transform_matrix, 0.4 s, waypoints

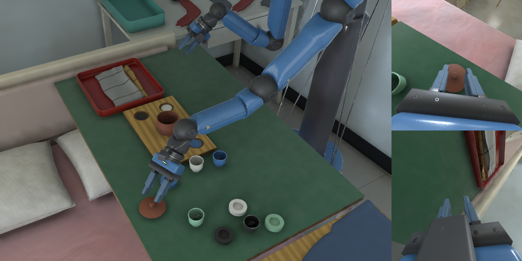R 502 -235 87, 67 0 -75, 75 0 67, 33. L 786 537 66, 58 45 -68, 62 -78 0, 39. Base. Camera 884 1376 1097, -20 -71 -67, -97 25 2
right matrix: -0.003 0.746 0.666 0.502 1.000 0.001 0.003 -0.235 0.002 0.666 -0.746 0.087; gripper: 0.033
left matrix: 0.533 0.620 0.576 0.786 0.426 -0.784 0.451 0.537 0.731 0.005 -0.682 0.066; gripper: 0.039
base: 0.000 0.000 0.000

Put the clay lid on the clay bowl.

left matrix: 0.534 0.620 0.575 0.792 0.425 -0.785 0.451 0.542 0.731 0.004 -0.683 0.038
